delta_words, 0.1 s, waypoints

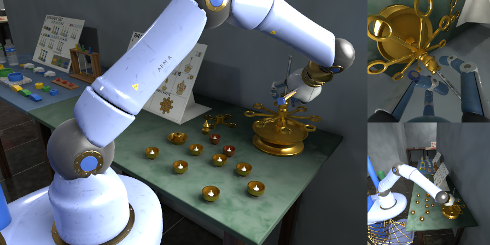R 305 339 836, -9 70 71, -11 -72 69, 48, tips 0 28 103, 29 17 147, -29 17 147. Base. Camera 500, 0 44 90, 100 0 0

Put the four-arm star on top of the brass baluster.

R left 2 up 21 near 21 open 1t500500500i500500500m499499501 B500500500
